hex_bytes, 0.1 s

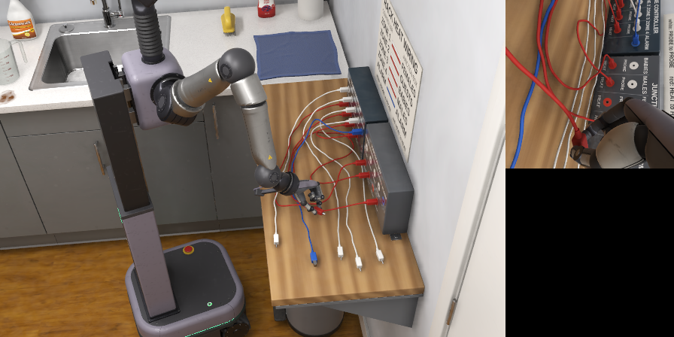R 114 1262 1193, 44 82 -37, 65 0 76, 3, tips 13 28 104, 13 49 105, 6 38 53, -8 36 47. Base. Camera 1328, -4 68 73, 100 5 0

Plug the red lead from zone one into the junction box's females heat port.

7D98A48087587FF71FFFF800800800800800800800800800800800800800800800
